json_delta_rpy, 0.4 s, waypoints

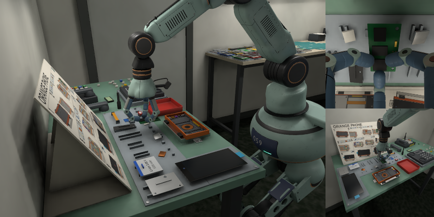R 532 -49 46, 5 -1 -100, 50 87 2, 20, tips 0 -18 132, 15 8 133, -16 9 133. Base. Camera 739 673 394, -34 -86 -38, -92 38 -4

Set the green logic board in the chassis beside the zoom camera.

{"arm": {"position": {"x": -91.5, "y": -1.6, "z": 0.2}, "rotation": {"roll": 0.4, "pitch": -2.7, "yaw": 0.0}, "grip": 0.03, "thumb": {"thumb_x": 0.0, "thumb_y": 3.6, "thumb_z": -2.1}, "index": {"index_x": -5.8, "index_y": -2.7, "index_z": -4.0}, "middle": {"middle_x": 5.9, "middle_y": -2.8, "middle_z": -3.5}}, "base": {"forward": 0.1, "left": -0.2, "turn_left": 0.0}}
